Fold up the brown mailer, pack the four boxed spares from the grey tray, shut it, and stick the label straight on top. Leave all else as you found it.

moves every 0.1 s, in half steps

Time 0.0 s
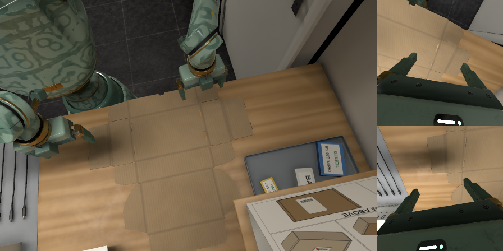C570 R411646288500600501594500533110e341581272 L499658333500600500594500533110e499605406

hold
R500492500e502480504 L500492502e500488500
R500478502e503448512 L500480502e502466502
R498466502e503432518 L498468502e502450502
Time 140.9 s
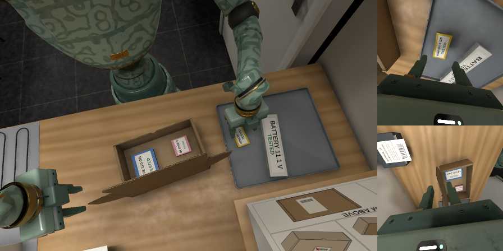C570 R430631254518598508467499594032e368604291 L532678307507598480594500534063e530643388

L498570502
L498554502500498500500
L500538502
L500520502
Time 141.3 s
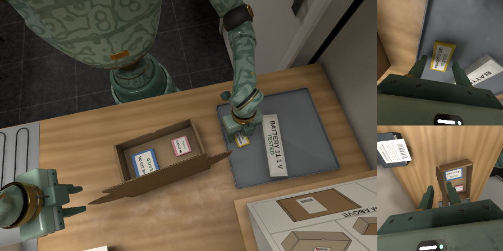C570 R430631254518598508467498594032e368604291 L532693307507598481593500536063e527646389

hold
hold
L500498500500500500466
hold
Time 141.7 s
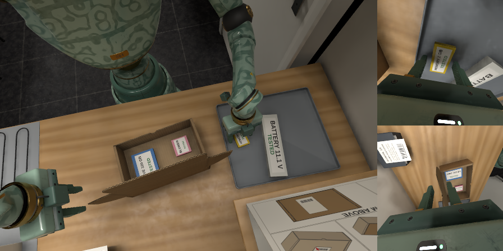C570 R430631254518598508467498594032e368604291 L532694307507598481593500536052e527646390

hold
hold
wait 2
L500460502
L498422502
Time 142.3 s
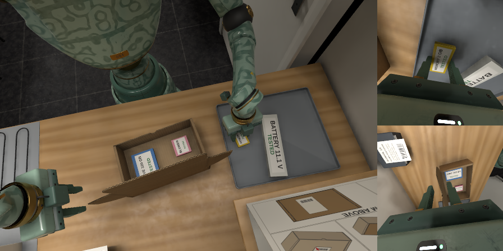C570 R430631254518598508467498594032e368604291 L532691307507598481593500536041e528645390

L494412500
L488420495
L471436486
L451454478
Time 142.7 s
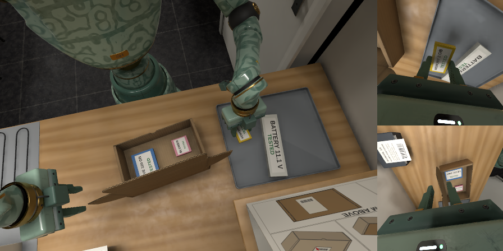C570 R430631254517598508467498594032e368604291 L528674305507598481593500536041e531641385

L430474469e471502454
L416488464500502500500e458508449
L409494459e452506448
L407496459
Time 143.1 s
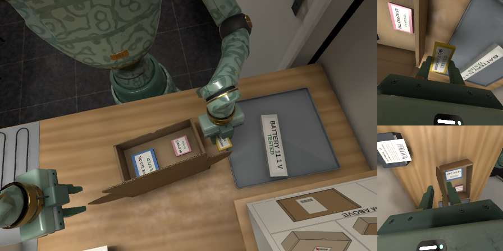C570 R430631254517598508467498594032e368604291 L511670297507598481594500535041e523641374

L405498459498500500500
L405498459
L407496459
L407498459498502502500
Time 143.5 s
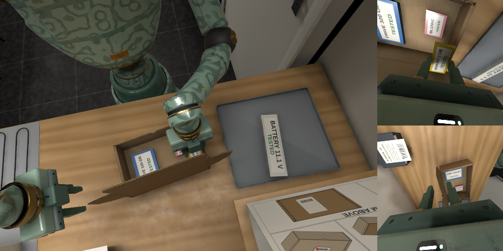C570 R430631254517598508467498594032e368604291 L491670288508598481594500535041e510640362

L407498459
L413498461
L445498478
L482498495
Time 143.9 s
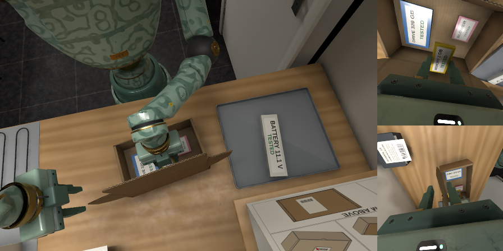C570 R430631254518598508467498594032e368604291 L473670280507598481594500535041e499638354

hold
hold
hold
hold
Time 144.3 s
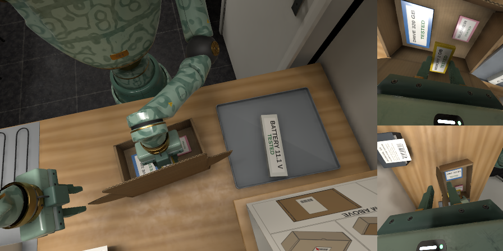C570 R430631254518598508467498594032e368604291 L474670280507598480594501534041e499638354

L498526502
L498554502
L500564502
L500564502
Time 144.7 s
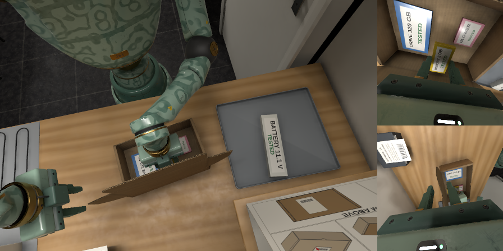C570 R430631254518598508467498594032e368604291 L473680280507598481594500535041e498640356

L500562502
L500556502
L500542500
L500528500
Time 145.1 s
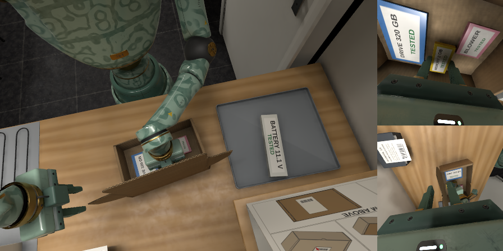C570 R430631254518598508467498594032e368604291 L473692280507598480594500535041e497642358

L500512502
L500502502500500500512
hold
hold
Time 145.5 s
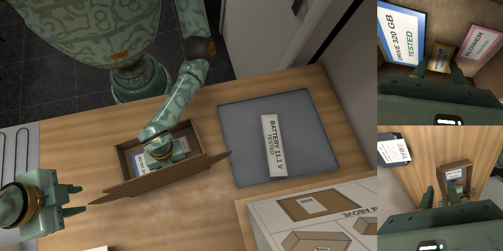C570 R430631254518598508467498594032e368604291 L473694280507598480594500535053e497642358

hold
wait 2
L500458502
L500418502
L502404500
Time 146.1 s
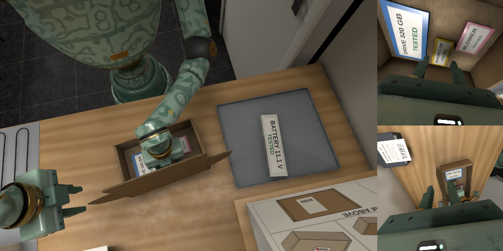C570 R430631254518598508467498594032e368604291 L473685281507598480594501534053e498641357

L508410503500500498505
L531432512500504498500
L558460522502508500510
L580482530502510500500
